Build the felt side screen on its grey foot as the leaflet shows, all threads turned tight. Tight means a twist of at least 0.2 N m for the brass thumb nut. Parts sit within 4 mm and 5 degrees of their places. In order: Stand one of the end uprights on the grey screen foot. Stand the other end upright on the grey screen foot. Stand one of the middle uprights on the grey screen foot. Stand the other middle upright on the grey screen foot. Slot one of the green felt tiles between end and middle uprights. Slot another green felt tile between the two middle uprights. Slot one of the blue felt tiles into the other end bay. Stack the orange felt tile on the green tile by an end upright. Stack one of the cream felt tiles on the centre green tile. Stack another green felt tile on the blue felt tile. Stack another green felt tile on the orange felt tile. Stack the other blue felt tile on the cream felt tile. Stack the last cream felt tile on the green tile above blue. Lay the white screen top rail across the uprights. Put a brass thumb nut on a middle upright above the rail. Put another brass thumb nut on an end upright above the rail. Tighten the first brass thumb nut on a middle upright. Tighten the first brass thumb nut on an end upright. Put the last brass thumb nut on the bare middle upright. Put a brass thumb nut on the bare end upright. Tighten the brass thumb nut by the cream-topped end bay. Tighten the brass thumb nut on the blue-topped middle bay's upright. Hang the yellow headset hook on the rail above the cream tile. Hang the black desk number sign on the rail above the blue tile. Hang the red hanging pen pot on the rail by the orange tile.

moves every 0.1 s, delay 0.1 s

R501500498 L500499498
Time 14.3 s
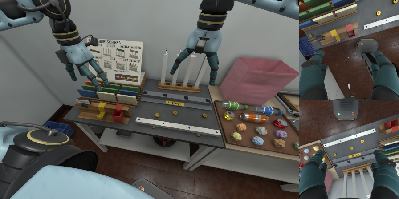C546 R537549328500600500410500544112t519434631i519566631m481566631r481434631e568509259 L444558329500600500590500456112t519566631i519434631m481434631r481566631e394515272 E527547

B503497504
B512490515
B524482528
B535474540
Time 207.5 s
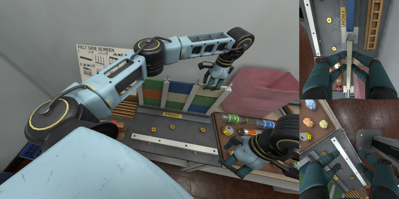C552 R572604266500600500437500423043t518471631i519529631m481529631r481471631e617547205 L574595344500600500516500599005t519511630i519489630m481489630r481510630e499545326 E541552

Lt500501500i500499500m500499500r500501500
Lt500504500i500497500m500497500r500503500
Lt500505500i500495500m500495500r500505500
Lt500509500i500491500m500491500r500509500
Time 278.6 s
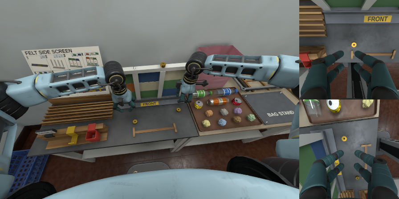C554 R546620335500600499519499402025t519480631i519520631m481520631r481480631e606543292 L471620318500600499596501527024t518520631i519480631m481480631r481520631e404556284 E494555

R515563511501453500500 L515564496501454500500
R510558513501460500500e486521512 L511559498501461499500
R506545511501470500500 L507546499501471499500
R504531508501479500500 L504533499501480499500
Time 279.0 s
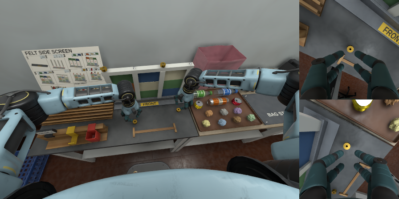C554 R550641339500600499563499422025t519480631i519520631m481520631r481480631e602551295 L476640317500600499573501568024t518520631i519480631m481480631r481520631e409567284 E494555

R502517504501488500500 L501518499501488500500
hold
hold
hold
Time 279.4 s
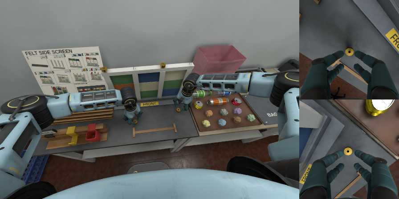C554 R551645340500600500571500429025t519480631i519520631m481520631r481480631e601553296 L476645317500600500566500575024t518520631i519480631m481480631r481520631e411569284 E494555

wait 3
R499500500 L499500499
L499501500
R498500500
hold
hold
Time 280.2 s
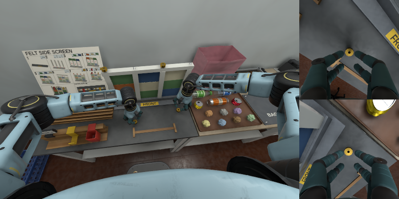C554 R550645341500600500570500429025t519480631i519520631m481520631r481480631e601553296 L476646318500600500566500575024t518520631i519480631m481480631r481520631e411570284 E494555

hold
R500505499 L499505499
R499511500 L499511499
R499519500 L499518500
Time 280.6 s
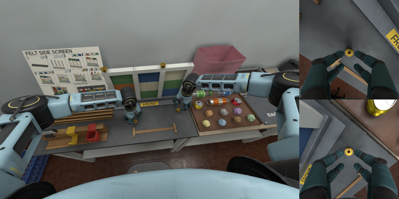C554 R550647341500600499570500429025t519480631i519520631m481520631r481480631e600553297 L476647318500600500566500575024t518520631i519480631m481480631r481520631e411570284 E494555

R498523501 L499523500
R499524500 L499524499
R499522500 L500523499
R499519499 L500519499
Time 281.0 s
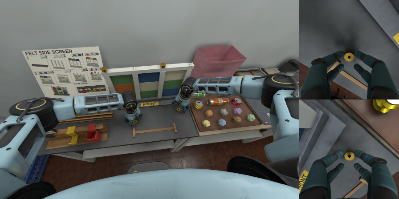C554 R550655341500600499570500429025t519480631i519520631m481520631r481480631e597557298 L476655318500600500566500575024t518520631i519480631m481480631r481520631e413574284 E494555

R499515498 L500515499
R500509499 L499509498
R500504499
R500501499 L500501499
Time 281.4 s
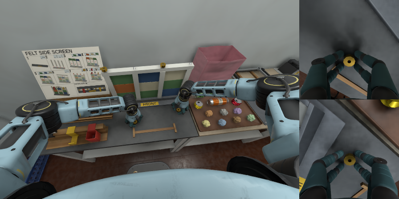C554 R550659341500600499570500429025t519480631i519520631m481520631r481480631e596559298 L476659318500600500566500575024t518520631i519480631m481480631r481520631e414575283 E494555

Rt500505500i500495500m500494500r500506500 Lt500495500i500505500m500505500r500495500
hold
Lt500495500r500495500
Rt500505500i500495500m500494500r500506500 Lt500495500i500505500m500505500r500495500
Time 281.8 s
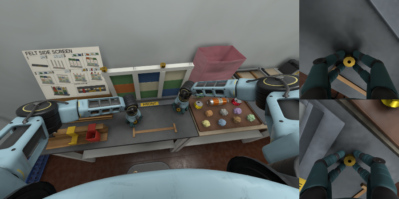C554 R550659341500600500570500429016t519484631i519516631m481515631r481484631e596560298 L476659318500600500566500575015t518515631i519484631m481484631r481516631e414576283 E494555

Rt500505500i500495500m500495500r500506500 Lt500495500i500505500m500505500r500495500
Rt500505500i500495500 Lt500495500m500505500r500495500
Rt500501500i500499500r500502500 Lt500499500i500501500m500501500r500499500
Rt500503499i500495498m500494498r500506498 Lt500497498i500505498m500505498r500495498
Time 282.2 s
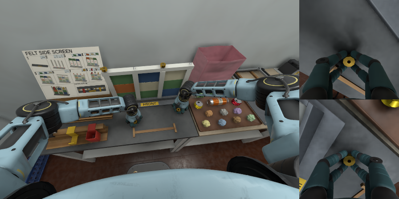C554 R550659341500600500570500429007t519489631i519512631m481511631r481489631e596560298 L476659318500600500566500575006t518510631i519488631m481488631r481511631e414576283 E494555

hold
Rt500503499m500494498 Lt500496499i500505498r500494498
Ri500496499 Lt500498500
Rt500503499m500497499 Lr500496499
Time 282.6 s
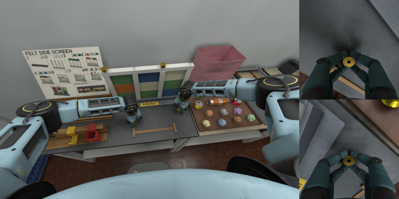C554 R550659341500600500570500429005t519490631i519511630m481508630r481492630e596560298 L476659318500600500566500575002t518508630i519490630m481490630r481510630e414576283 E494555

Rr500502499 Lm500503499
hold
hold
R499493499 L499493499
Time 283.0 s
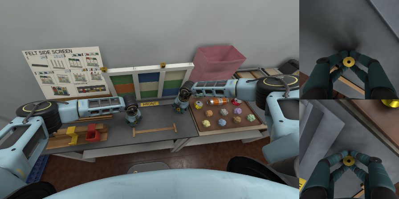C554 R550659341500600500570500429005t519490631i519511631m481507630r481492630e596560298 L476659318500600500566500575002t519508630i519490630m481490630r481510631e414576283 E494555

R499484499 L499485499
R500469498501497500500 L500470499500498500500
R500455496501493500500 L500457499500494500500
R503443493501481500500e520472488 L502445499501483500500t500498499
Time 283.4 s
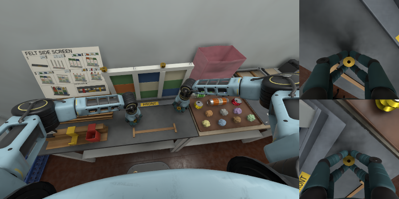C554 R550651341500600500572501431005t519490631i519511631m481507630r481492630e599556297 L476651318500600500564500577002t519508630i519490630m481490630r481510631e412572284 E494555

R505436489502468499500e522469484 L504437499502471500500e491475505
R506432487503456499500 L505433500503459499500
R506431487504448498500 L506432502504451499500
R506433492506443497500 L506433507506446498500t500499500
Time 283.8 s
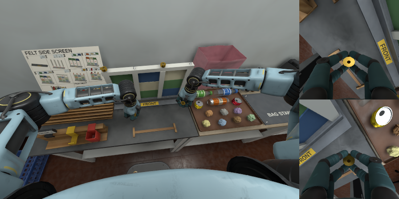C554 R552629338499600504595502468005t519490631i519511631m481507630r481492630e608545290 L478629318500600504529496596001t519508630i519491630m481491630r481509631e409564285 E494555

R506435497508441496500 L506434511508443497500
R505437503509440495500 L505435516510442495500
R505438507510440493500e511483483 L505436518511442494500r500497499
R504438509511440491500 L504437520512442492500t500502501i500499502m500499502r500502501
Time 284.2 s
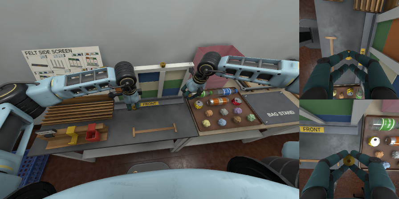C554 R554608339498599514594497534004t519490631i519511631m481507630r481492630e613540283 L480608324499599514465486593000t519507630i519492629m481492629r481507630e409557287 E494555

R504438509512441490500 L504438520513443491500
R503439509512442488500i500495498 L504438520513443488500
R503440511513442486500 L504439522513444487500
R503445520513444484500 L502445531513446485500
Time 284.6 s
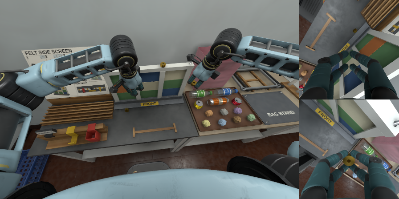C554 R555588342497596527551479583004t519490631i519510631m481507630r481492630e616536279 L481587331497596527415483549002t519509631i519491631m481491631r481509631e413550289 E494555

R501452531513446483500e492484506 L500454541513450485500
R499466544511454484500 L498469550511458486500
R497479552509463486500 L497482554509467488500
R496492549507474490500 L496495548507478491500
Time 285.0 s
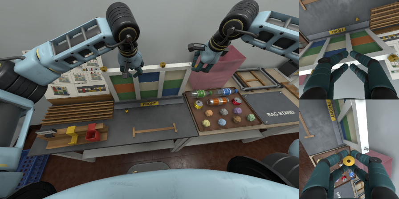C554 R555575356495593537496463593004t519490631i519510630m481507630r481492630e612532282 L481575347495593537400495499002t519509631i519491631m481491631r481509631e419545292 E494555

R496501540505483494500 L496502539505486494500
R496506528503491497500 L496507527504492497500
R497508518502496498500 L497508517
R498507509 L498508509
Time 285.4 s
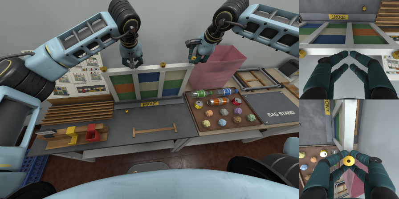C554 R554576367494592540480460590004t519490631i519510630m481507630r481492630e607531287 L480576358495592540401500486002t519509631i519491631m481491631r481509631e422545293 E494555

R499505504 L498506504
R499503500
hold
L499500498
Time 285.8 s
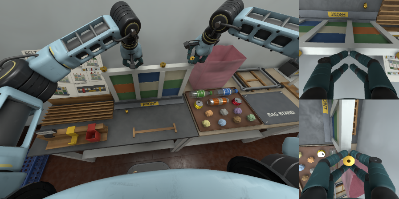C554 R554577368495591540480460589004t519490631i519510630m481507630r481492630e607531288 L480578359495591541401500486002t519509631i519491631m481491631r481509631e423546293 E494555

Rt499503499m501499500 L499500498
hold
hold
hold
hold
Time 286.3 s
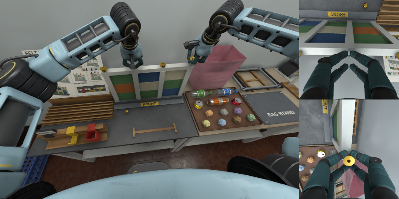C554 R554578368495591540480460589004t519491631i519510630m481507631r481492630e607532288 L480578359495591541401500486002t519509631i519491631m481491631r481509631e423546293 E494555

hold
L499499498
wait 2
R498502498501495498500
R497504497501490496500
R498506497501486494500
